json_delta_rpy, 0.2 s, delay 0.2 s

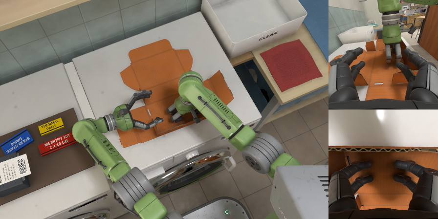R 533 -32 0, 1 1 -100, 0 100 1, 43, tips 18 -30 130, 18 30 130, -18 30 130, -18 -31 130. L 567 89 96, 0 -99 -16, -99 3 -14, 92, tips 18 54 147, 18 -54 147, -18 -54 147, -18 40 148. Base. Camera 117 247 1274, 34 -15 -93, -40 -91 0

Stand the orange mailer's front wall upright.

{"right": {"grip": 0.39}, "left": {"ring": {"ring_x": 0.0, "ring_y": 5.1, "ring_z": -1.3}}}
